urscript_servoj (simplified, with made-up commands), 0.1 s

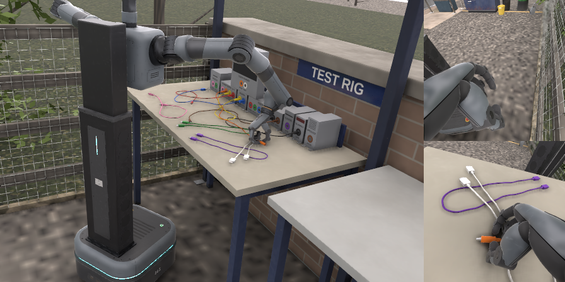R joints 58 100 -109 79 -65 75 31, 267 -582 840, -11 -37 -92, -71 68 -19, 5, tips 17 31 108, 25 61 108, 6 44 75, -13 41 67. L joints 86 110 -107 120 -86 102 44, 281 439 991, 5 47 -88, 97 18 15, 18, tips 17 -22 108, 26 -71 109, 6 -44 74, -13 -41 66. Torso joints 677. Base. Camera -1252 -1207 1568, 79 46 -41, 53 -85 7
right: servoj([1.0162, 1.7385, -1.9067, 1.3838, -1.1304, 1.3127, 0.5447])
right: rq_move(241)
right: set_thumb([0.017, 0.031, 0.108])
right: set_index([0.025, 0.061, 0.108])
right: set_middle([0.006, 0.044, 0.075])
right: set_ring([-0.013, 0.041, 0.067])
left: servoj([1.5079, 1.9270, -1.8638, 2.0921, -1.5034, 1.7825, 0.7663])
left: rq_move(206)
left: set_thumb([0.017, -0.022, 0.108])
left: set_index([0.026, -0.071, 0.109])
left: set_middle([0.006, -0.044, 0.074])
left: set_ring([-0.013, -0.041, 0.066])
set_torso([0.677])
set_base([0.000, 0.000, 0.0000])

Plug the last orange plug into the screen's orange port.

right: servoj([1.0098, 1.7287, -1.9085, 1.3739, -1.1257, 1.3036, 0.5414])
right: rq_move(248)
right: set_thumb([0.017, 0.032, 0.108])
right: set_index([0.025, 0.057, 0.109])
left: servoj([1.5090, 1.9235, -1.8628, 2.0918, -1.5015, 1.7846, 0.7697])
set_base([0.000, 0.000, -0.0001])
